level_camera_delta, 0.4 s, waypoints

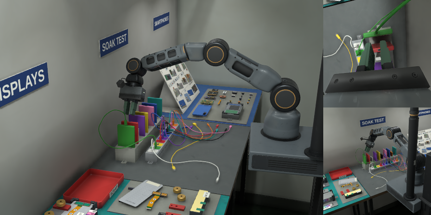R -132 601 1623, -15 87 -47, -95 0 30, 16. Base. Camera 802, 0 34 94, 100 0 0

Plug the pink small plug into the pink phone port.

R583432589541500486511 B500500500
